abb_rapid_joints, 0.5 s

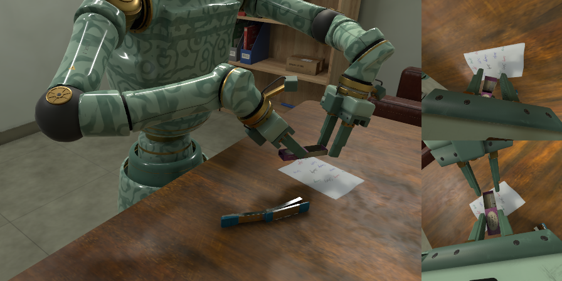R joints 62 54 -61 123 75 -60 -155, 518 -118 72, 41 58 -70, 81 -58 0, 27. L joints 92 1 -79 61 120 -105 -35, 565 -53 65, -15 -22 -96, 81 -59 1, 38. Torso joints 201. Camera 818 -778 445, -56 70 -45, 78 63 1
T_ROB_R: MoveAbsJ [61.9,53.9,-61.3,123.0,75.4,-59.7,-155.0], vmax, fine, tool0;
T_ROB_R: g_MoveTo 27.1;
T_ROB_L: MoveAbsJ [91.6,1.3,-78.9,60.5,120.2,-104.9,-35.4], vmax, fine, tool0;
T_ROB_L: g_MoveTo 37.6;
Set_torso [200.8];

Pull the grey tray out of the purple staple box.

T_ROB_R: MoveAbsJ [61.9,54.0,-61.3,123.1,75.4,-59.7,-154.9], vmax, fine, tool0;
T_ROB_R: g_MoveTo 21.4;
T_ROB_L: MoveAbsJ [95.1,-1.2,-82.1,63.3,119.3,-107.2,-28.1], vmax, fine, tool0;
